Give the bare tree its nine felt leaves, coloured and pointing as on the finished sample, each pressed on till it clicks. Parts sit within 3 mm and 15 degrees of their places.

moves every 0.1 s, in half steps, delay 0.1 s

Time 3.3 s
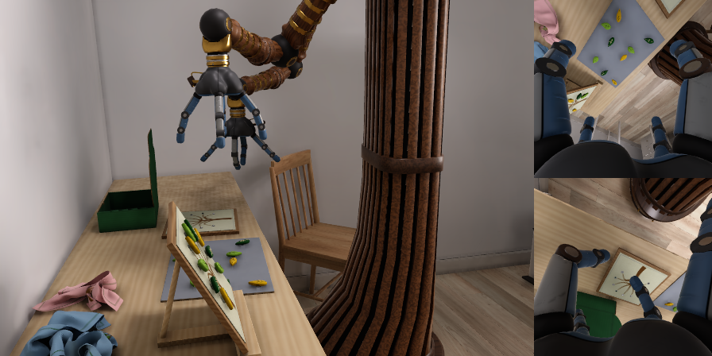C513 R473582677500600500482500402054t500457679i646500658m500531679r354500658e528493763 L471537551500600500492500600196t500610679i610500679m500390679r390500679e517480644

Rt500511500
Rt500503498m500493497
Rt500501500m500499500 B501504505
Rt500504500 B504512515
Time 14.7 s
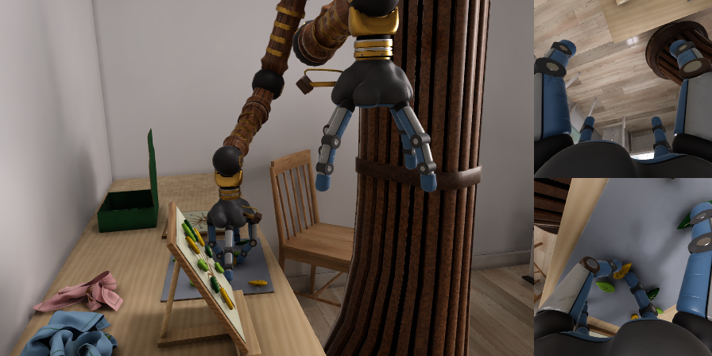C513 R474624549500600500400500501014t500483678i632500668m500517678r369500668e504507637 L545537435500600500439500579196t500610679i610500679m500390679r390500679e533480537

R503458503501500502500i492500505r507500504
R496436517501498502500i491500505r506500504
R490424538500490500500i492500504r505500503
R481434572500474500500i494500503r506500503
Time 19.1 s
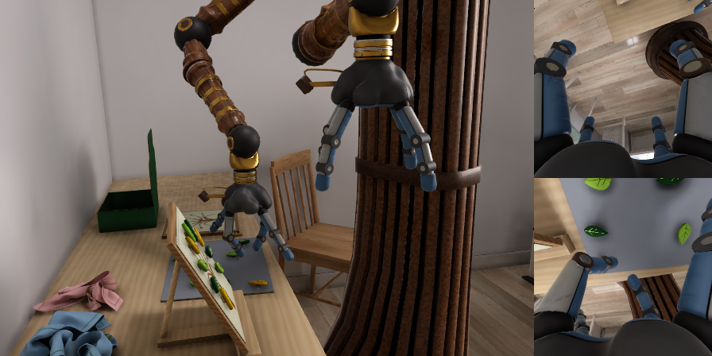C513 R487609527500600500566500575033t500474679i646500658m500526679r354500658e451469595 L545537435500600500439500579196t500610679i610500679m500390679r390500679e533480538

R524512442498478501500e527510440
R520510459
R513506473
R507504486
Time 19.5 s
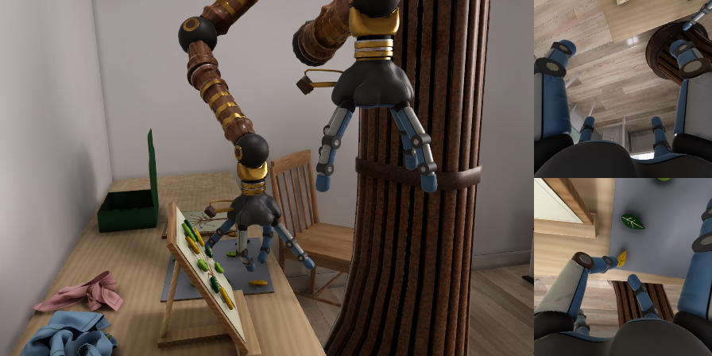C513 R492612514500600501547500588033t500474679i646500658m500526679r354500658e456471582 L545537434500600500439500579196t500610679i610500679m500390679r390500679e533480538

R503502497500500500500
hold
R501498502
hold
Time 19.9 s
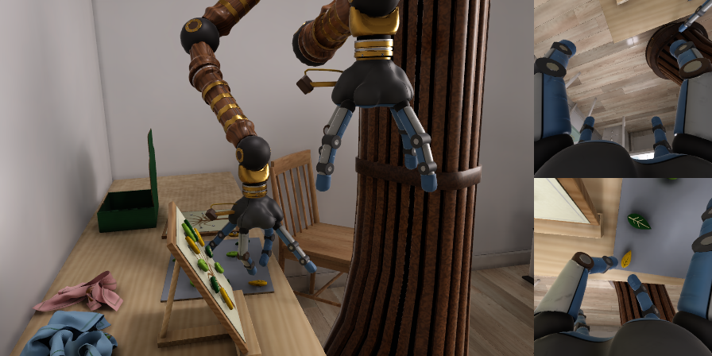C513 R493613512500600501547500588033t500474679i646500658m500526679r354500658e457472580 L545537435500600500439500579196t500610679i610500679m500390679r390500679e533480537

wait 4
R501498502
hold
hold
R501508504
R501516507497498500500
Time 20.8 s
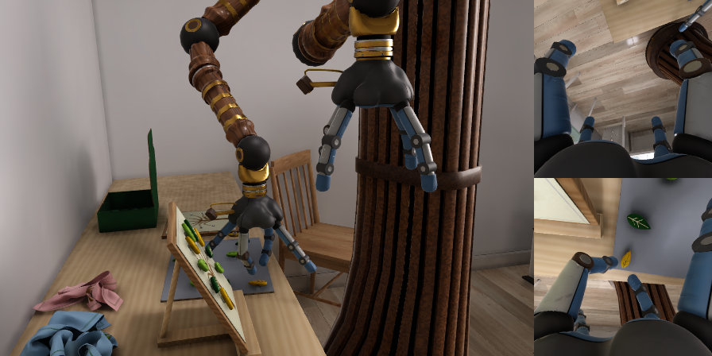C513 R493613513500600500547500588033t500474679i646500658m500526679r354500658e457472580 L545537435500600500439500579196t500610679i610500679m500390679r390500679e533480537

R502522509
R501526510500498500500
R501528507
R501526504e519526507
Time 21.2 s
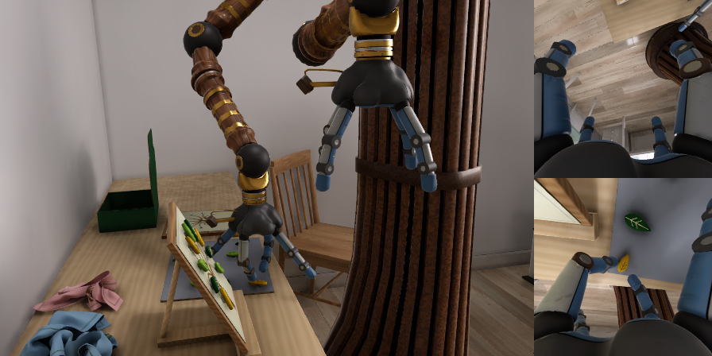C513 R492619514500600500546500589033t500474679i646500658m500526679r354500658e459475581 L545537435500600500439500579196t500610679i610500679m500390679r390500679e533480537

R501520504e520528514
R503516503e519524513
R503512500e514516504
R501508502
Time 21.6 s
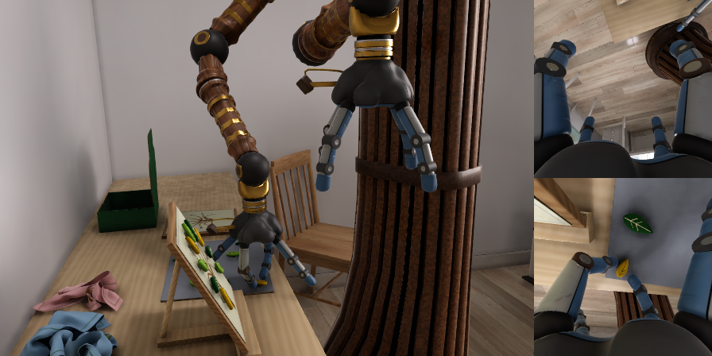C513 R493624515501600500546500589033t500474679i646500658m500526679r354500658e463480583 L545537435500600500439500579196t500610679i610500679m500390679r390500679e533480537

hold
hold
hold
Rt500505500m500495500
hold
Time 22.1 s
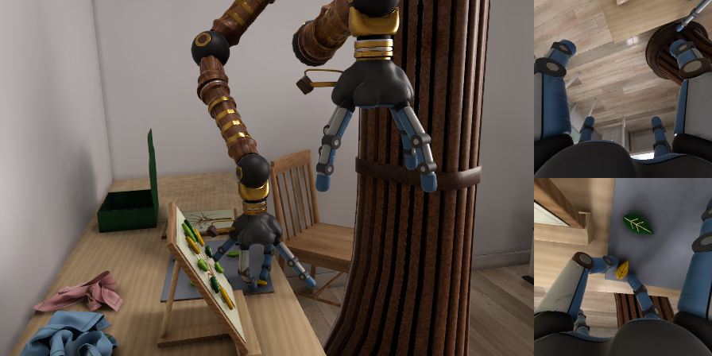C513 R493624515500600500546500589033t500474679i646500658m500526679r354500658e464481583 L545537435500600500439500579196t500610679i610500679m500390679r390500679e533480537

Rt500506500m500495500
Rt500506500m500495500
Rt500505500m500495500
Rt500506500m500495500
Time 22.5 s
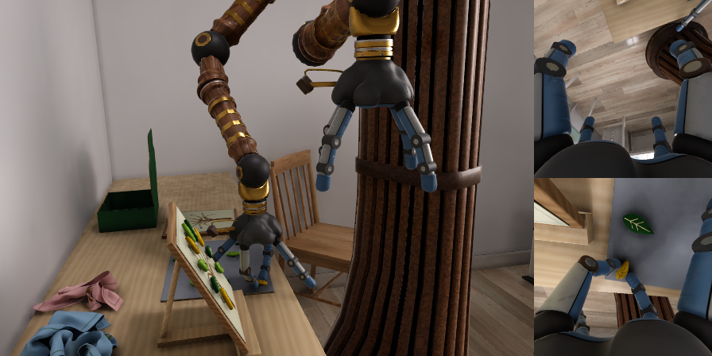C513 R493624515500600500546500589020t500481679i646500658m500521679r354500658e464481583 L545537435500600500439500579196t500610679i610500679m500390679r390500679e533480537

Rt500502499m500497499
R503500500t500505497i498500502m500493496r502500501
Rt500507495i494500505m500488493r506500505
Rt500508495i492500507m500488493r508500506
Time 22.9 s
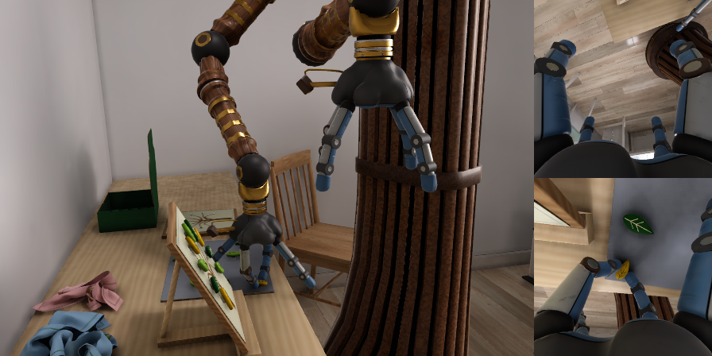C513 R493624515500600500546500589017t500483679i645500658m500519679r356500659e464481583 L545537435500600500439500579196t500610679i610500679m500390679r390500679e533480537

Rt500509495i492500506m501488493r508500506
Ri492500506m501488494r508500506
Ri492500506r508500506
Ri492500505r508500505
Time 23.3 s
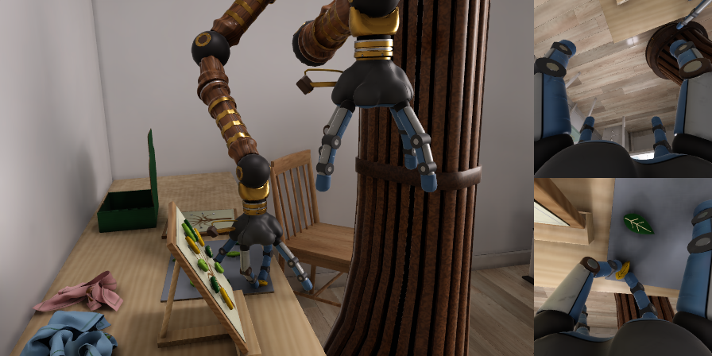C513 R493624515500600500546500589015t500484679i635500666m499518679r365500666e464481583 L545537435500600500439500579196t500610679i610500679m500390679r390500679e533480537

Rt500508496i492500505r508500505
R501488502i493500504r508500505
R501468502i492500504r508500505
R498446510500502500500i493500504r508500504
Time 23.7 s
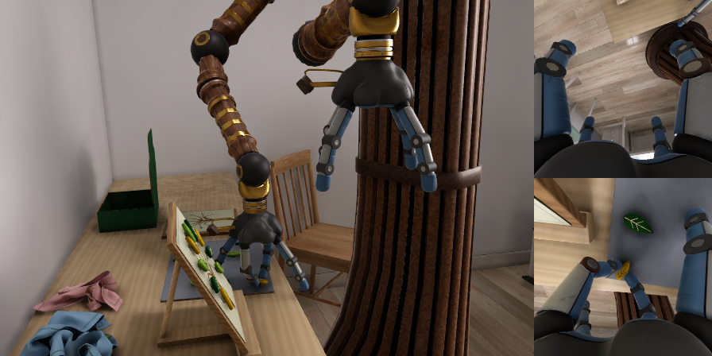C513 R493623515500600500546500589015t500484679i626500672m499518679r375500673e463480583 L545537435500600500439500579196t500610679i610500679m500390679r390500679e533480537

R493428525501508502500i494500503m502488494
R483430547500526500500i495500503r504500502
R475446572502554499500r504500501
R471468583502572499500
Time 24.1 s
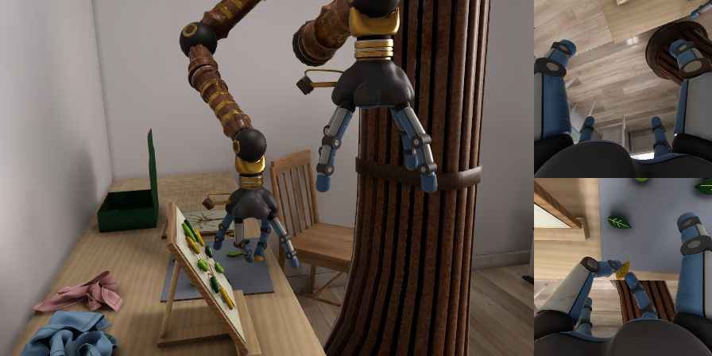C513 R490608522500600499559501581015t500484679i619500676m500518679r382500676e454474593 L545537434500600500439500579196t500610679i610500679m500390679r390500679e533480537

R471484583502576499500
R472492580502578499500
R473496579501578502500
R475500578501578502500
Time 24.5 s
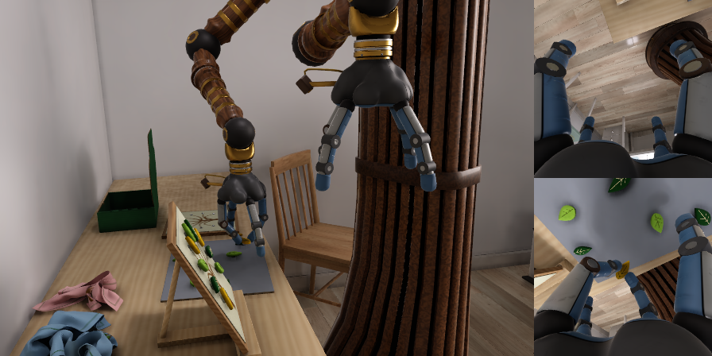C513 R483605541500600499594500534015t500484679i617500677m500518679r385500677e454476620 L545537435500600500439500579196t500610679i610500679m500390679r390500679e533480537

R473500576502578499500e545524604
R473500576502576499500e552522600
R473500579501576502500
R473500576501576502500
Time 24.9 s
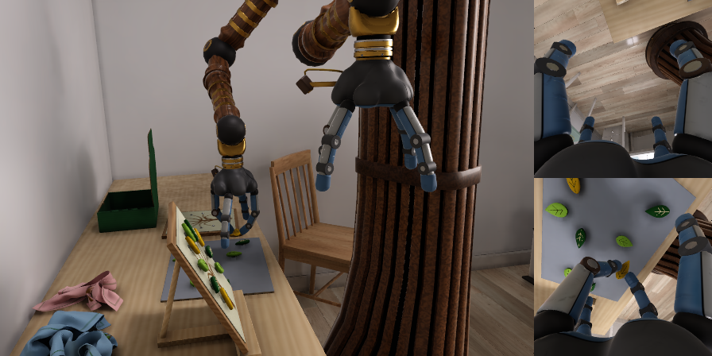C513 R476605558500600499596499474015t500484679i617500677m500518679r385500677e464481645 L545537435500600500439500579196t500610679i610500679m500390679r390500679e533480537

R473500576501576502500
R473500576501576502500
R473500576500576500500e574514570
R473500576500576500500e579514561
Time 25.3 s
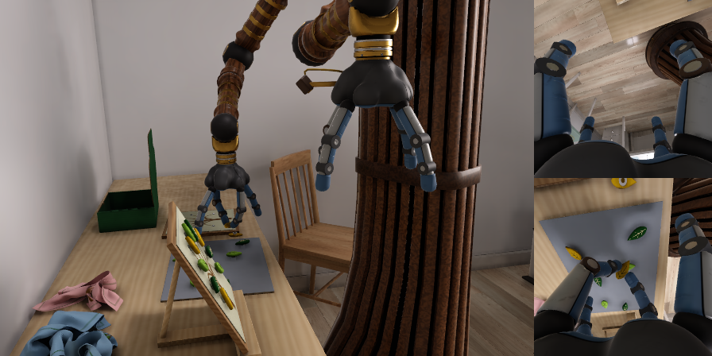C513 R470605575500600499564500423015t500484679i617500677m500518679r385500677e478483664 L545537435500600500439500579196t500610679i610500679m500390679r390500679e533480537

R475502578502576499500e560502551
R475502578502576499500e514476544
R472504577501576502500e493464541
R471504576501576502500e499468538
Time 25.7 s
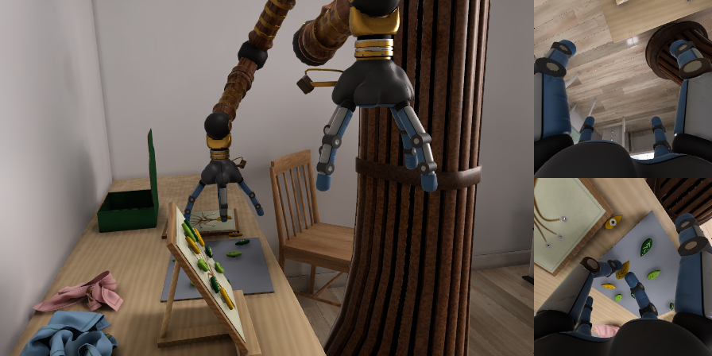C513 R463606593500600500510500400015t500484679i617500677m500518679r385500677e490482677 L545537435500600500439500579196t500610679i610500679m500390679r390500679e533480537

R473506576500576500500e505472536
R472506580500570500500e499466533
R471506586500560500500e492462531
R473508579500540500500e488464526
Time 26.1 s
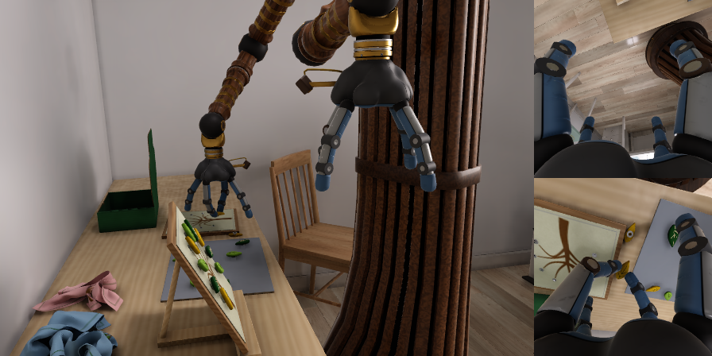C513 R456607611500600500455500411015t500484679i617500677m500519679r385500677e491475686 L545537435500600500439500579196t500610679i610500679m500390679r390500679e533480537

R477508565500518500500e490474519
R482506550
R489502533
R496500520
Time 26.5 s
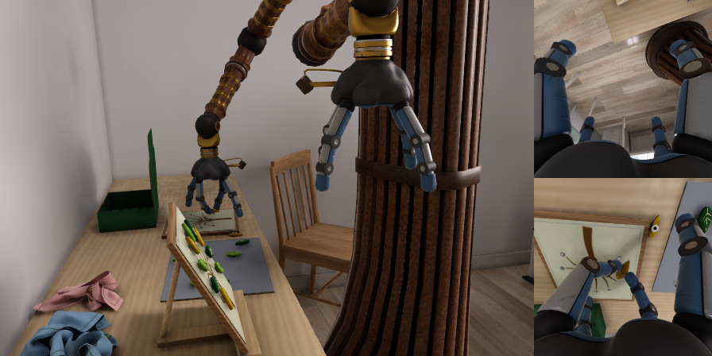C513 R451610624500600500443500418015t500484679i617500677m500519679r385500677e490469691 L545537435500600500439500579196t500610679i610500679m500390679r390500679e533480537

hold
hold
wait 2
Ri501500499m501487493
hold
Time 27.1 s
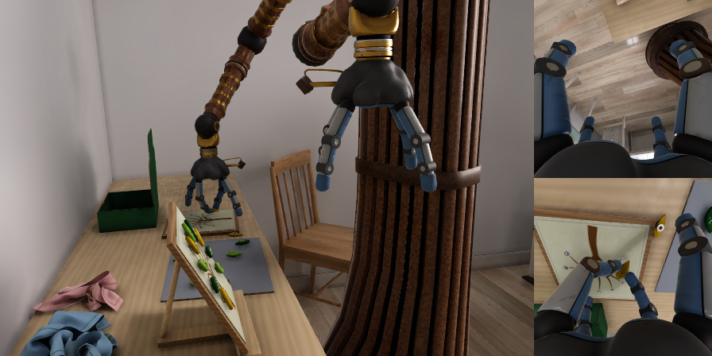C513 R451610626500600500443500418015t500484679i617500677m500518679r385500677e490468692 L545537435500600500439500579196t500610679i610500679m500390679r390500679e533480537

hold
Ri498500500
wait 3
R505512496500520500500
R506526495500538500500
R506534498500538500500e516532481
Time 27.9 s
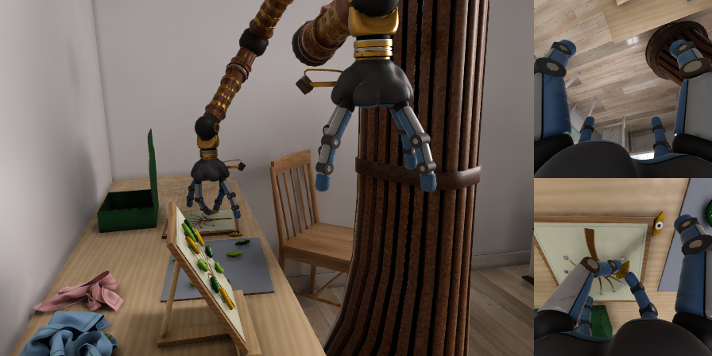C513 R451612625500600500435500424015t500484679i615500677m500518679r385500677e491470691 L545537435500600500439500579196t500610679i610500679m500390679r390500679e533480537

R504534502501530502500e493518480
R503530500501518502500e490514479
R502522499
R503514500
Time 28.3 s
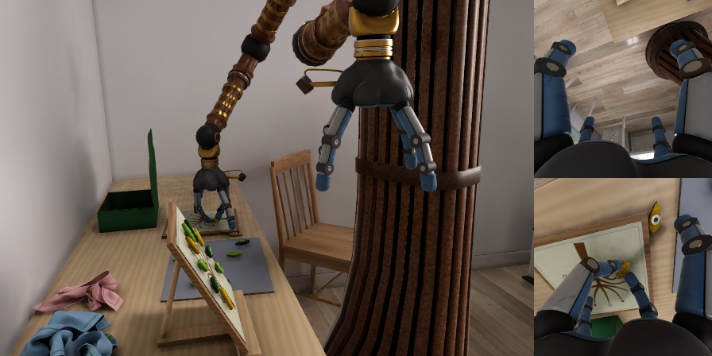C513 R451619625500600500421500438015t500484679i615500677m500518679r385500677e493475687 L545537435500600500439500579196t500610679i610500679m500390679r390500679e533480537

R504508499
R504506499
R503506500
hold
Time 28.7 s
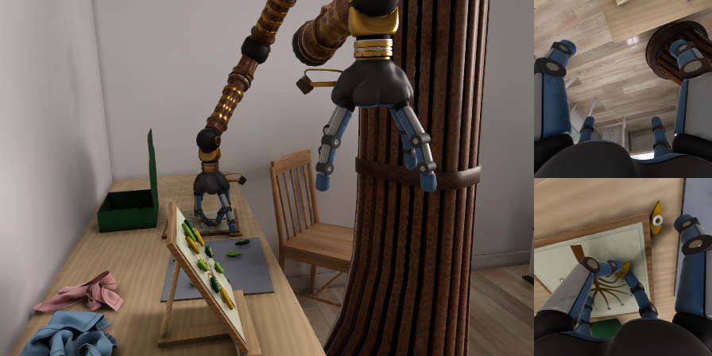C513 R451622625500600500422500438014t500484679i615500677m500517678r385500677e493477685 L545537435500600500439500579196t500610679i610500679m500390679r390500679e533480537

hold
R503504500t500510495i502500500m500486492r498500500
Rt500517490i504500498m500476485r495500499
R503506500t500522486i502500499m500470480r497500499
R503508500m500470480r501500500
R501510502t500522486i498500501
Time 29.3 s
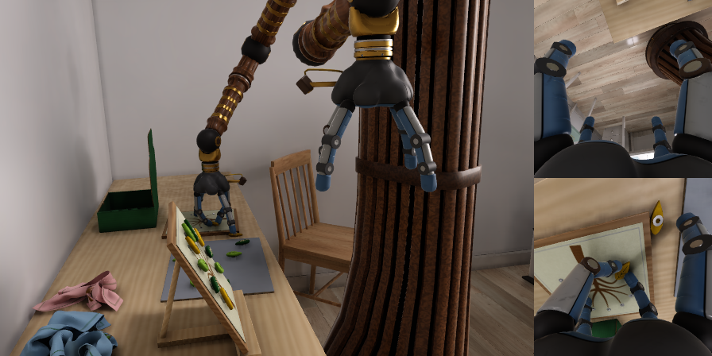C513 R451622625500600500422500438013t500484678i618500676m500516677r381500676e493477685 L545537435500600500439500579196t500610679i610500679m500390679r390500679e533480537

R501512502r502500501
R503514500
R503514500
R503516500
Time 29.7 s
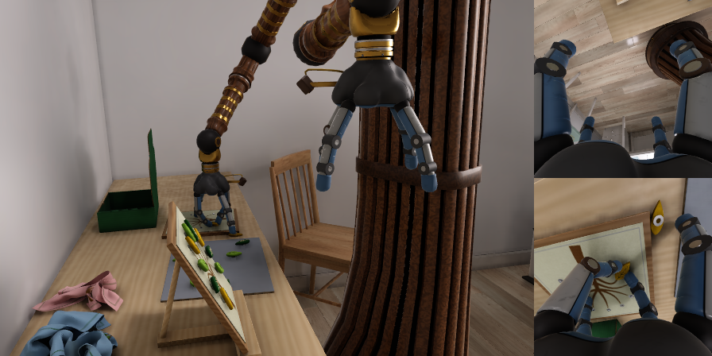C513 R451622625500600500422500438013t500484678i616500676m500517677r384500677e493477685 L545537435500600500439500579196t500610679i610500679m500390679r390500679e533480537

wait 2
R503512500t500511494m500484491
R503508500t500501500m500499500
R503502500t500499500m500501500
R503494500t500499500m500501500
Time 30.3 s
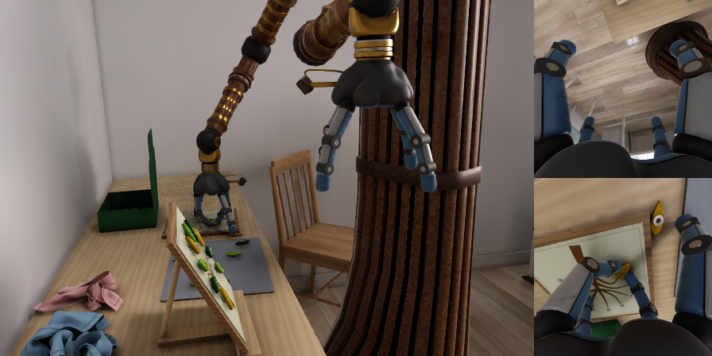C513 R451622625500600500422500438014t500484678i616500676m500517677r384500677e493477685 L545537435500600500439500579196t500610679i610500679m500390679r390500679e533480537

R503480500t500498499m500502499
R503462497m500502500
R504440483499500498500t500497500i507500497r493500497
R503430463499504498500i518500490m500502501r483500491
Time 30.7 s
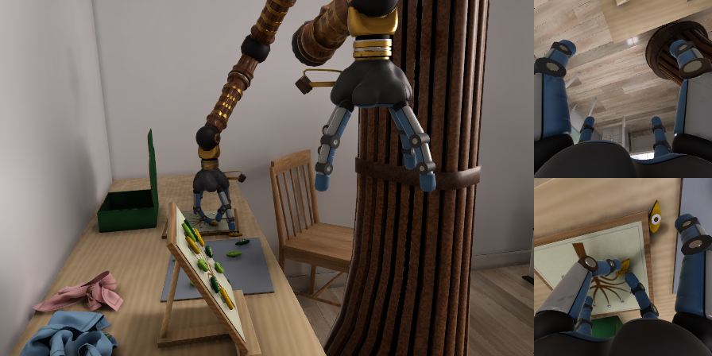C513 R451618625500600500422500438018t500481678i616500677m500519677r384500677e493475687 L545537435500600500439500579196t500610679i610500679m500390679r390500679e533480537

R501440431500512500500t500497501i520500488m500502501r483500490
R502458398502520499500i518500488r484500489
R501478382502526499500i513500490r486500490
R501492380500526500500i509500493m500501501r488500491
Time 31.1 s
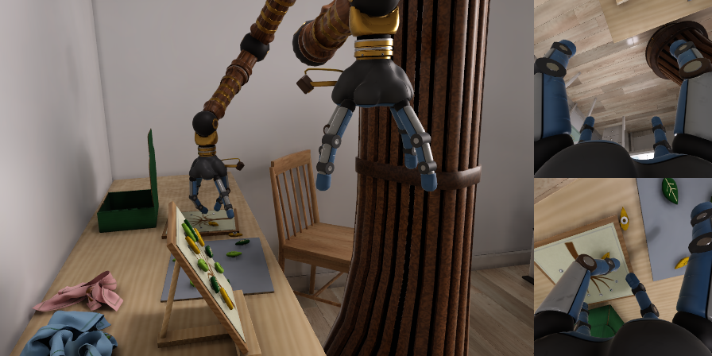C513 R451605610501600500417500445023t500478679i636500665m500521678r367500667e492476686 L545537435500600500439500579196t500610679i610500679m500390679r390500679e533480537

R503500378500526500500i506500495
R503504381501526502500r497500497
R504508383500526503500
R502512387500524503500r499500499
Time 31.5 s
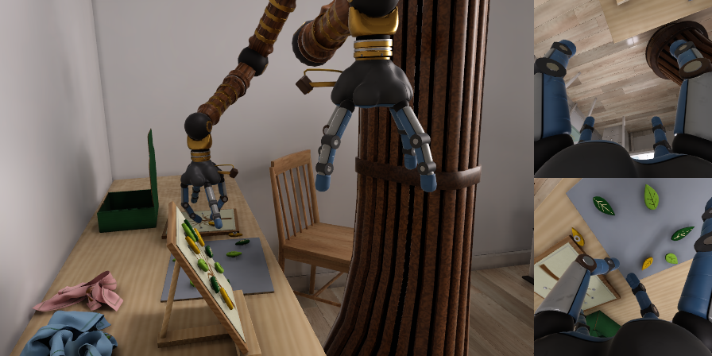C513 R451605584501600500407501463025t500478679i645500658m500522679r355500658e491489668 L545537435500600500439500579196t500610679i610500679m500390679r390500679e533480537

R502516398500520503500r496500496
R503520412500516503500
R503520431498510501500r496500496
R502516448498504501500e494514447
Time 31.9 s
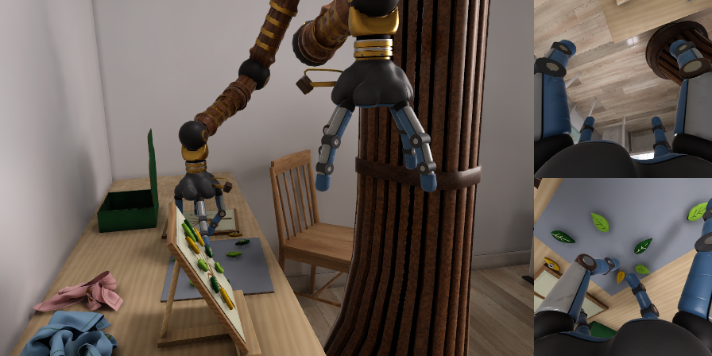C513 R451609561501600501402501479025t500478679i645500658m500522679r357500660e492499648 L545537435500600500439500579196t500610679i610500679m500390679r390500679e533480537

R501512465r497500497
R502508477
Rr497500497
R503500497r495500496
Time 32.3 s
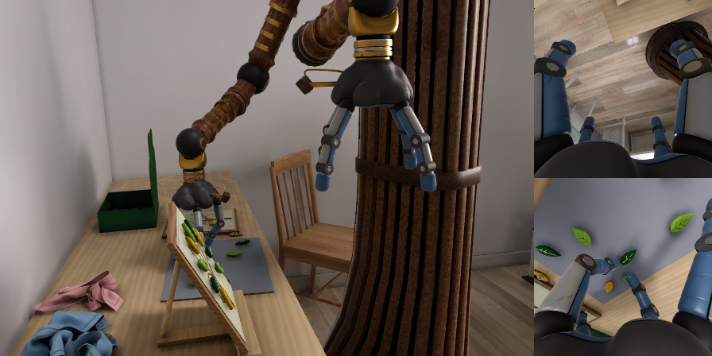C513 R451612552501600500402501481025t500478679i645500658m500522679r357500660e491502639 L545537435500600500439500579196t500610679i610500679m500390679r390500679e533480537

hold
Rr497500497
hold
hold
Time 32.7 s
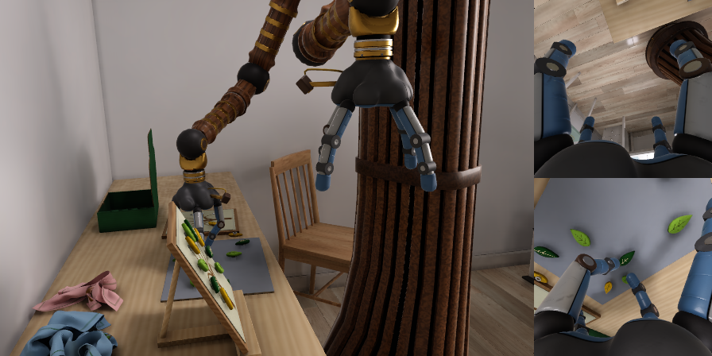C513 R451613551501600500402501481025t500478679i645500658m500522679r354500657e491502639 L545537435500600500439500579196t500610679i610500679m500390679r390500679e533480537

hold
R500506497t500497500m500503500
R500514494500500503500
R500522494500498503500
R500528494
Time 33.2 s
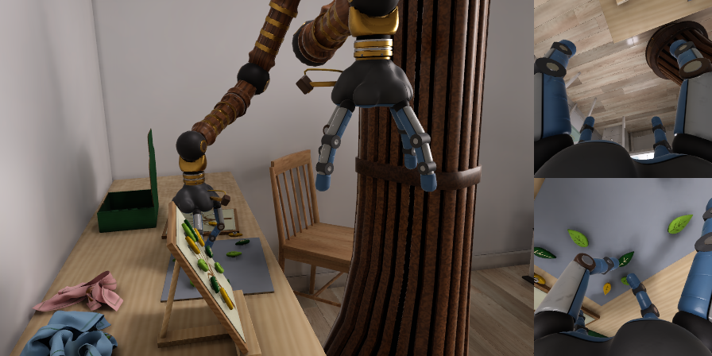C513 R450615551500600500402500481029t500476679i645500658m500524679r354500657e492502637 L545537435500600500439500579196t500610679i610500679m500390679r390500679e533480537

R499528496
R502524496
R503520497
R503516500
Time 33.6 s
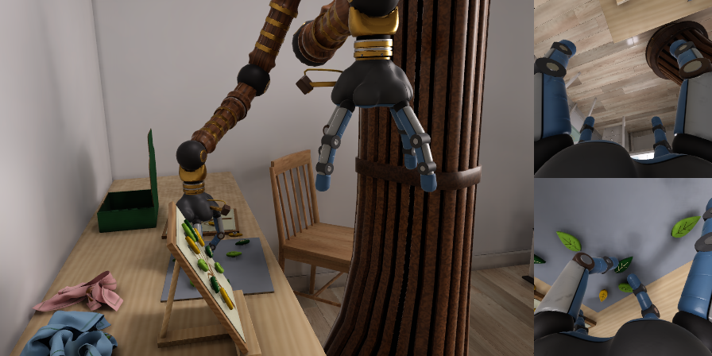C513 R450621550500600500402500480031t500475679i645500658m500525679r354500657e492503633 L545537435500600500439500579196t500610679i610500679m500390679r390500679e533480537

R501510502
R503506500
hold
R503500500
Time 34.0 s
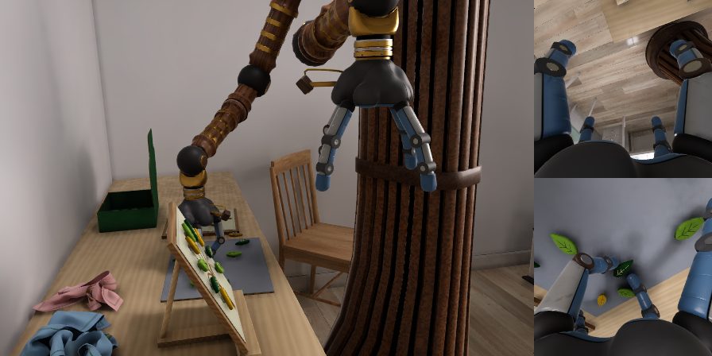C513 R450624550500600500402500480031t500475679i645500658m500525679r354500657e492504632 L545537435500600500439500579196t500610679i610500679m500390679r390500679e533480537

hold
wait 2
Rt500505500m500495500
hold
Rt500505500m500494500
